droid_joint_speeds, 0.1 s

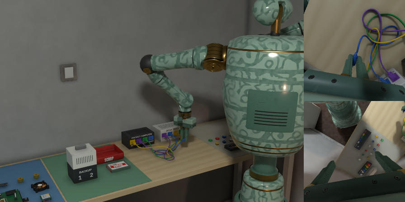R joints 119 1 -109 102 136 -81 115, 344 55 366, 0 0 -100, 0 100 0, 110. L joints 48 84 -100 120 64 -55 49, 222 401 79, 1 -1 -100, 33 95 -1, 12. Torso joints 425. Base. Camera -1538 72 812, 92 27 -28, 27 -96 -1

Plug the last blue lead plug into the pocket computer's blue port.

[0.00, 0.00, 0.00, 0.00, 0.00, 0.00, 0.00, 0.00, -0.04, 0.20, 0.12, -0.55, 0.65, 0.38, 0.52, 1.00, 0.000, 0.000, 0.000, 0.00]
